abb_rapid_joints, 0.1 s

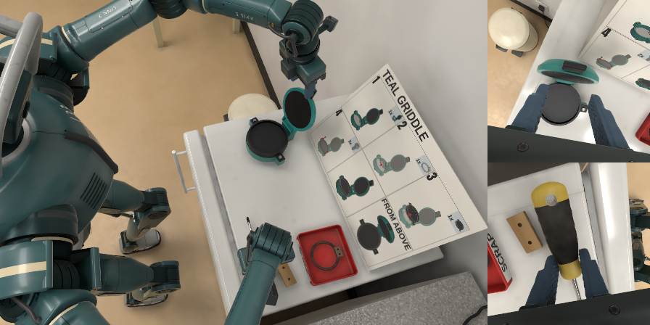R joints 113 50 -124 110 -81 71 -38, 434 -238 918, 0 0 -100, -100 -4 0, 26. L joints 108 17 -96 59 -85 91 -121, 612 120 1086, 21 5 -98, 29 -96 1, 50. Torso joints 376. Base. Camera 328 -354 1743, 14 41 -90, 97 -23 4
T_ROB_R: MoveAbsJ [113.0,49.7,-123.8,109.6,-81.1,70.6,-38.1], vmax, fine, tool0;
T_ROB_R: g_MoveTo 26.5;
T_ROB_L: MoveAbsJ [107.9,16.5,-95.9,59.3,-85.2,91.2,-121.2], vmax, fine, tool0;
T_ROB_L: g_MoveTo 49.9;
Set_torso [375.8];
Set_base [0.0,0.0,0.0];

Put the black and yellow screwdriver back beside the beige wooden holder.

T_ROB_R: MoveAbsJ [112.4,49.6,-124.0,109.1,-81.2,70.3,-37.6], vmax, fine, tool0;
T_ROB_R: g_MoveTo 0.7;
Set_base [-0.1,-0.2,0.0];
